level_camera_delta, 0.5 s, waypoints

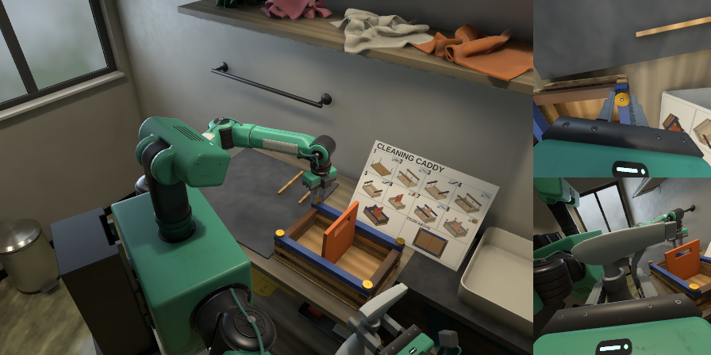R 184 687 430, -61 1 79, 78 17 60, 51. L 166 870 1010, -1 100 0, 85 1 53, 26. Base. Camera 1000, -1 61 79, 100 2 0

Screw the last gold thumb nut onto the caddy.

R500499500500500500495 L499500500500502500474 B500500500
